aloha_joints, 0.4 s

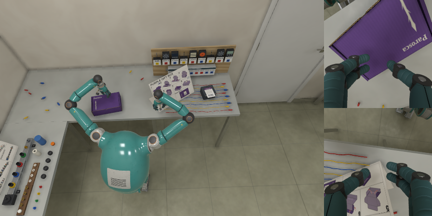R joints 133 85 -54 117 118 -111 -40, 413 -230 169, 14 1 -99, -34 94 -4, 32, tips 0 -25 146, 12 24 147, -12 24 147. L joints 157 85 -95 98 -64 103 116, 491 280 171, 7 1 -100, 35 94 3, 32, tips 0 26 146, 12 -24 147, -12 -23 147. Torso joints 306. Base. Camera -546 -436 1646, 54 11 -83, 14 -99 -4
[2.746, 1.491, -1.651, 1.714, -1.112, 1.806, 2.019, 0.25, 0.000, 0.026, 0.146, 0.012, -0.024, 0.147, -0.012, -0.023, 0.147, 2.329, 1.492, -0.945, 2.047, 2.060, -1.940, -0.697, 0.25, 0.000, -0.025, 0.146, 0.012, 0.024, 0.147, -0.012, 0.024, 0.147, 0.306, 0.000, 0.000, 0.000]

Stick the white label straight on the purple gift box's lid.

[2.746, 1.496, -1.651, 1.716, -1.113, 1.805, 2.017, 0.25, 0.000, 0.025, 0.146, 0.012, -0.023, 0.146, -0.012, -0.023, 0.147, 2.332, 1.487, -0.946, 2.047, 2.061, -1.942, -0.692, 0.25, 0.000, -0.025, 0.146, 0.012, 0.024, 0.147, -0.012, 0.024, 0.147, 0.306, 0.019, -0.062, -0.149]
